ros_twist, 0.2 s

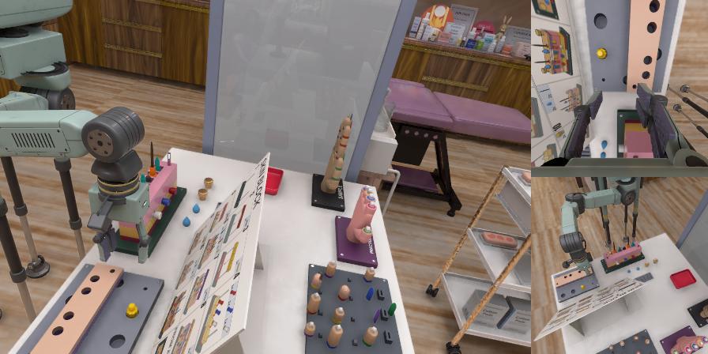R 685 -369 108, 0 -1 -100, -99 -10 0, 55. Camera 986 -801 622, -12 84 -53, 96 23 14

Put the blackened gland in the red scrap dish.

twist: {linear: {x: 0.035, y: 0.207, z: 0.084}, angular: {x: 0.00, y: 0.04, z: 0.03}}
gripper: {position: 0.041}
